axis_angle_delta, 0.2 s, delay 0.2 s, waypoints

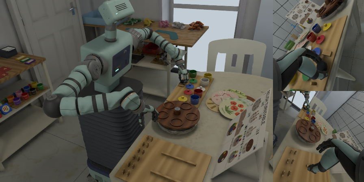R 419 -285 941, 0 0 -100, 51 86 0, 52, tips 13 7 105, 20 72 105, 5 72 105. L 350 399 776, 0 0 -100, -86 51 0, 36, tips 13 -15 105, 20 -63 105, 5 -63 105. Base. Camera 819 -1021 1637, -44 72 -53, 87 48 -7

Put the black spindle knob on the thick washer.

right position: 0.0 0.0 0.0; gripper: 5.2; thumb: 0.0 0.0 0.0; index: 0.1 0.1 0.0; middle: 0.0 0.0 0.0
left position: 0.0 0.0 0.0; gripper: 1.3; thumb: 0.0 -0.5 0.0; index: 0.0 0.5 0.0; middle: 0.0 0.5 0.0
base: 0.1 -0.1 0.0
